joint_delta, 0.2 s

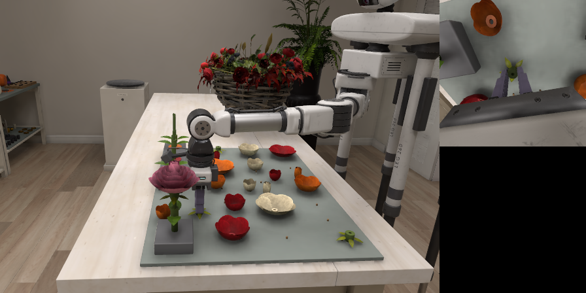R joints -50 93 94 57 -95 -88 2, 861 239 937, 0 0 -100, -16 -99 0, 20. Torso joints 669. Base. Camera 1053 999 1381, -29 -90 -33, -96 29 4

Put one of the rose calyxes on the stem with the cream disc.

R500502498499499497500499 B500500500
